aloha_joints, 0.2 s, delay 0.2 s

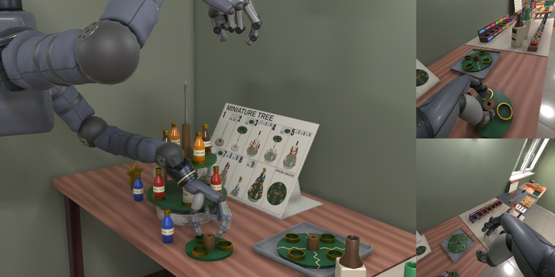R joints 106 73 -64 120 -104 103 -86, 476 -337 1334, 31 29 -90, 69 -72 0, 43, tips 14 18 124, 24 75 125, 6 76 125, -10 40 66, -22 39 60. L joints 34 3 -66 77 22 -47 52, 483 -172 833, -15 -39 -91, -93 37 0, 35, tips 15 -21 124, 23 -71 126, 6 -72 125, -10 -41 66, -22 -39 60. Torso joints 788. Base. Camera 34 -1324 1409, 35 90 -26, 93 -36 0
[0.599, 0.050, -1.153, 1.345, 0.384, -0.826, 0.914, 0.37, 0.015, -0.021, 0.124, 0.023, -0.071, 0.126, 0.006, -0.072, 0.125, -0.010, -0.041, 0.066, -0.022, -0.039, 0.060, 1.855, 1.266, -1.112, 2.094, -1.823, 1.794, -1.493, 0.44, 0.014, 0.018, 0.124, 0.024, 0.075, 0.125, 0.006, 0.076, 0.125, -0.010, 0.040, 0.066, -0.022, 0.039, 0.060, 0.788, 0.000, 0.000, 0.000]

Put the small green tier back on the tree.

[0.586, 0.042, -1.156, 1.300, 0.378, -0.784, 0.903, 0.21, 0.015, -0.028, 0.124, 0.023, -0.061, 0.126, 0.006, -0.064, 0.125, -0.010, -0.041, 0.066, -0.021, -0.039, 0.059, 1.855, 1.265, -1.112, 2.094, -1.823, 1.794, -1.492, 0.44, 0.015, 0.018, 0.124, 0.024, 0.075, 0.125, 0.006, 0.076, 0.125, -0.010, 0.040, 0.065, -0.022, 0.039, 0.060, 0.788, 0.000, 0.000, 0.000]
